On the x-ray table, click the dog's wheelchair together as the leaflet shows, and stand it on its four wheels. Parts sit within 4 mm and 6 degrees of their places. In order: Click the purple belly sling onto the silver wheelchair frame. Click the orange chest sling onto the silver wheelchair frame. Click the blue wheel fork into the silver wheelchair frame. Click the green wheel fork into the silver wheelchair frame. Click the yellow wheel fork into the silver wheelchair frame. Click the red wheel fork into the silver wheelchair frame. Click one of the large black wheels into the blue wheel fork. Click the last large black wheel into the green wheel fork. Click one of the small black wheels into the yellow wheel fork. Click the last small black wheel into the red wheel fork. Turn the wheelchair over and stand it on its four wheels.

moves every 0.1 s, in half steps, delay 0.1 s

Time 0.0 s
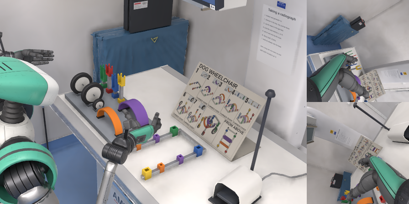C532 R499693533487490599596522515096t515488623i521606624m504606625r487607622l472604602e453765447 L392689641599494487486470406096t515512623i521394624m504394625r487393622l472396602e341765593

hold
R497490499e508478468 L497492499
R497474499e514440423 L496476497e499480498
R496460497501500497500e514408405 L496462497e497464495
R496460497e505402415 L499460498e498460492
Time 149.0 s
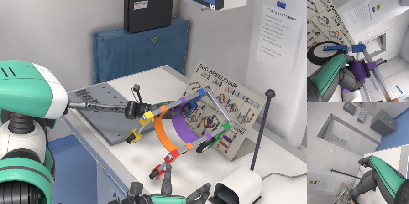C532 R532685444545490589588521458096t515488623i521606624m504606625r487607622l472604602e435743379 L537711568555477420418500443031t514476623i522426625m506436622r490457555l478459551e408730605

hold
hold
L496492497
L496490497496500497500
hold
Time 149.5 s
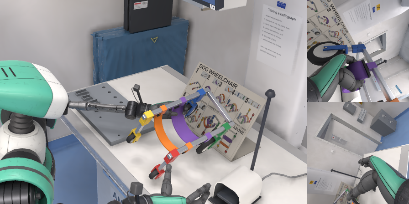C532 R532685444545490589588521458096t515488623i521606624m504606625r487607622l472604602e435743379 L537711568555477420418500443031t514476623i522425625m506436622r490457555l478459551e408730605

hold
hold
hold
L492502507493500495500
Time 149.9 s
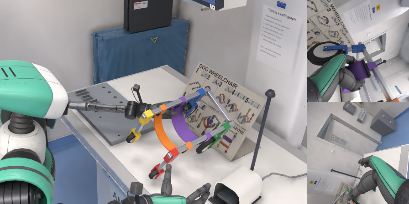C532 R532685444545490589588521458096t515488623i521606624m504606625r487607622l472604602e435743379 L537710568555476420418500443031t514476623i522425625m506436622r490457555l478459551e408731605

L485510515489500492500
L479518521485500490500
L478518522483500491500
L479524523
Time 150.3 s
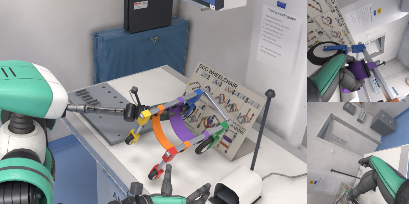C532 R532685444545490589588521458096t515488623i521606624m504606625r487607622l472604602e435743379 L534714571554468422418500443031t514476623i522425625m506436622r490457555l478459551e404735603

L479526523
L477526524500500500500
L476524527501500502500
L476528527505500504500
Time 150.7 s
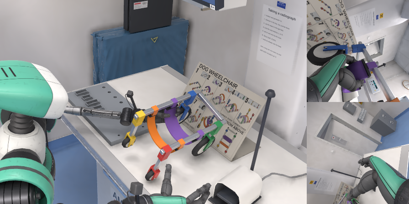C532 R532685444545490589588521458096t515488623i521606624m504606625r487607622l472604602e435743379 L529719577554466423418499443030t516476623i523425625m506436622r490457555l478459551e399733604

L476532527506500506500
L476534527506500506500
L480534525506500506500
L484532520506500506500t505478494i499516497m499505498
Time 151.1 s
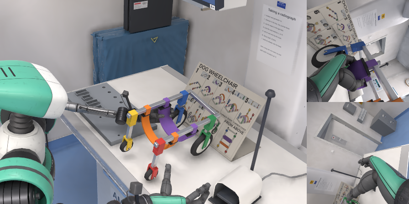C532 R531685444545490589588521458096t515488623i521606624m504606625r487607622l472604602e435743379 L524726583554471421417499444030t517475623i523426624m506435623r490457555l478459551e395729606

L485528515504498507500
L492520507503498505500
Lt504477494m500506498
hold
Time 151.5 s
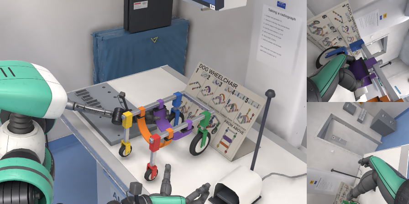C532 R531685444545490589588521458096t515488623i521606624m504606625r487607622l472604602e435743379 L521730586555473420417499444029t517475623i524428624m506435623r490457555l478459551e394727607

hold
L501508502
L500512504
L498514505t503478495i498513498
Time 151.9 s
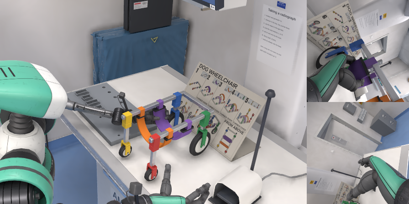C532 R531685444545490589588521458096t515488623i521606624m504606625r487607622l472604602e435743379 L521731586554473420417499444029t517475623i524428624m506435623r490457555l478459551e394727607

L498512505
hold
L503506501
L503504498t504479495i499512498m499505498
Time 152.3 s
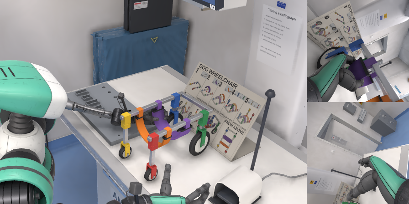C532 R531685444545490589588521458096t515488623i521606624m504606625r487607622l472604602e435743379 L520732587554473420417499444029t516476623i523428624m506435623r490457555l478459551e393727607

hold
L502496499497500499500
hold
L502498499
hold
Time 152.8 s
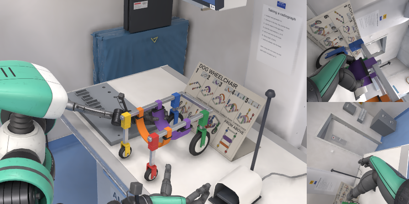C532 R531685444545490589588521458096t515488623i521606624m504606625r487607622l472604602e435743379 L520731587553471420417499445029t516476623i523428624m505435623r490457555l478459551e394727607

hold
hold
L499496498497500499500
hold
hold
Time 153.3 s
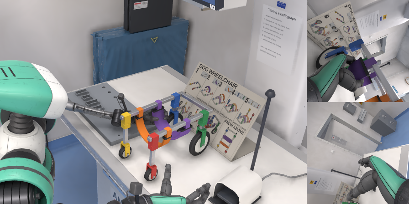C532 R531685444545490589588521458096t515488623i521606624m504606625r487607622l472604602e435743379 L520731587553470421417499445029t515476623i523428624m505435623r490457555l478459551e394728607

hold
L500500500504498503500t503482496i500510499
Lt501493499i500504500m500502499
Lt500501500i499500500m500499500
Lt500501500i500499500
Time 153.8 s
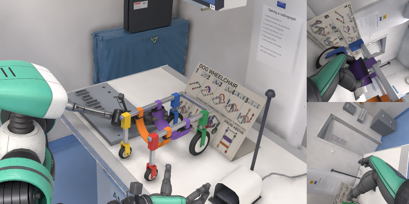C532 R531685444545490589588521458096t515488623i521606624m504606625r487607622l472604602e435743379 L520732587553471420417499445030t515476623i523427624m505435623r490457555l478459551e393728607

Lt500501500i500499500m500498500
Lt501501500i500499500m500498500
Lt501504500i500496500m500495500
Lt500512501i500488501m500485502r500501502l501502503
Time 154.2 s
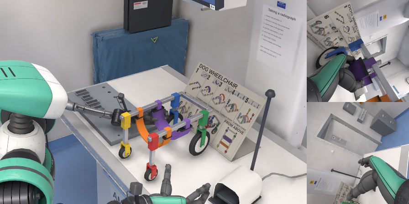C532 R531685444545490589588521458096t515488623i521606624m504606625r487607622l472604602e435743379 L520731587554471421417499444036t515479623i523425624m505432623r490457555l478459551e393727607

Lt500517501i501482500m500480502r500502506l500502505
Li501488500m501483501r500501504
Li500496500m501491500r500501506
Lt500503500l501500502
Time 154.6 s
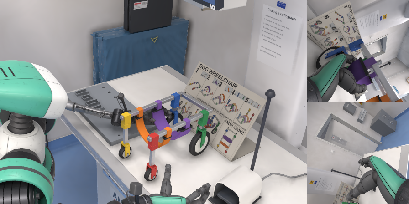C532 R531685444545490589588521458096t515488623i521606624m504606625r487607622l472604602e435743379 L520731587554472421417499444071t515496624i524408625m506411625r490459560l478461556e393727607

Lr500501505
Lr500500502l500500502
Lr500500502l500500502
hold
hold
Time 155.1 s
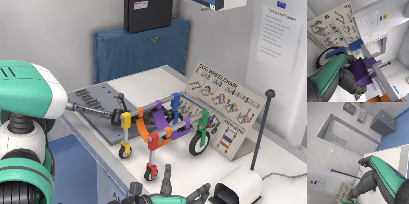C532 R531685444545490589588521458096t515488623i521606624m504606625r487607622l472604602e435743379 L520731587554472421417499444074t515498624i523409625m506409625r490460566l479461559e393727607

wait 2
L500500500506498506500
L500500500507498508500
L500500500
hold
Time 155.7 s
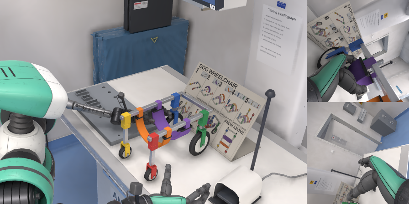C532 R531685444545490589588521458096t515488623i521606624m504606625r487607622l472604602e435743379 L520732587555476420418498443074t515498624i523409625m506409625r490460566l479461559e393726608

hold
L493502513
L484506525
L471502539
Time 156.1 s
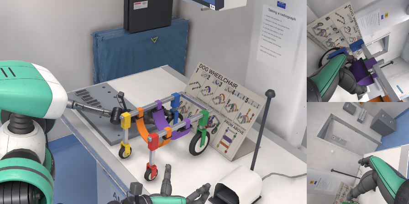C532 R531685444545490589588521458096t515488623i521606624m504606625r487607622l472604602e435743379 L519733590555476420418498443074t515498624i523409625m506409625r490460566l479461559e392724608

L461494549
L453480560
L449468565e466452510
L446456564e456472499
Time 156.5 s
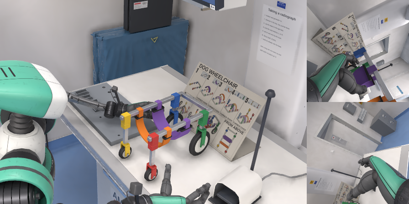C532 R531685444545490589588521458096t515488623i521606624m504606625r487607622l472604602e435743379 L511730600556476420418498443074t515498624i523409625m506409625r490460566l479461559e388716611

L445448565e450486493
L446444564
L448446563
L457454554
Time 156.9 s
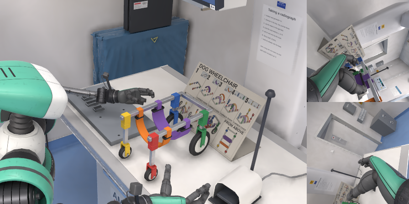C532 R531685444545490589588521458096t515488623i521606624m504606625r487607622l472604602e435743379 L500720613555476420418497443074t515498624i523409625m506409625r490460566l479461559e378712610

L466464542
L481478524
hold
hold
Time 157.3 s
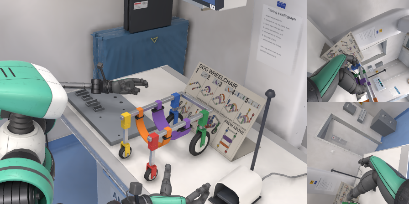C532 R531685444545490589588521458096t515488623i521606624m504606625r487607622l472604602e435743379 L494714620555476420418497444074t515498624i523409625m506409625r490460566l479461559e374711608

hold
hold
hold
hold
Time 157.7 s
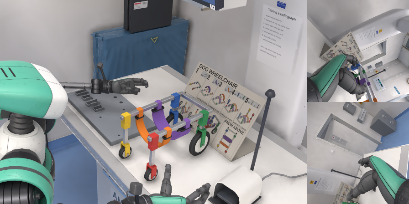C532 R531685444545490589588521458096t515488623i521606624m504606625r487607622l472604602e435743379 L494714620555476420418498444074t515498624i523409625m506409625r490460566l479461559e374711608

hold
hold
hold
hold
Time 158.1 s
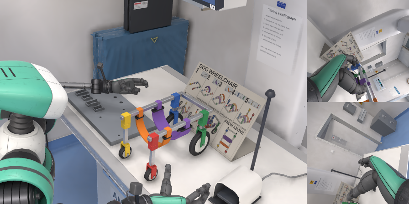C532 R531685444545490589588521458096t515488623i521606624m504606625r487607622l472604602e435743379 L494714620555476420418498444074t515498624i523409625m506409625r490460566l479461559e374711608

done
